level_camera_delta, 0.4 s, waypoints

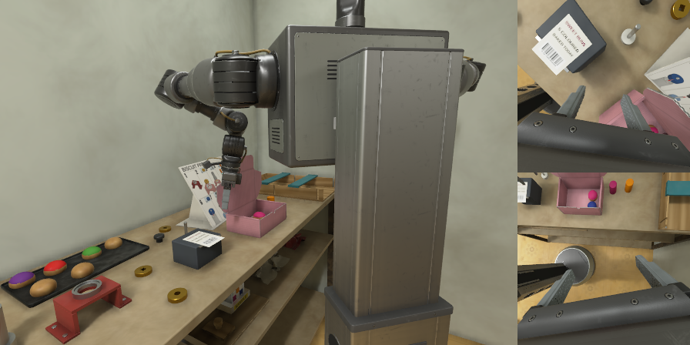R 390 71 1090, -41 91 10, 24 0 97, 110. L -132 282 933, -19 98 -2, -12 0 99, 65. Base. Camera 440, -1 18 98, 100 3 0

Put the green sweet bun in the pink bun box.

R500500500 L398500472500485502500
